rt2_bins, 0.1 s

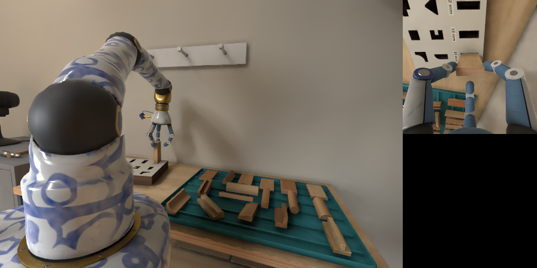R 627 229 131, -1 7 -100, 96 -29 -3, 48, tips 0 -35 146, 31 18 147, -22 13 144. Base. Camera -145 -261 314, 93 35 -15, 35 -93 3

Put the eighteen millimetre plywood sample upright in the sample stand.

0 128 128 126 128 128 128 196 128 128 128 128 128 128 128 128 128 128 128 128
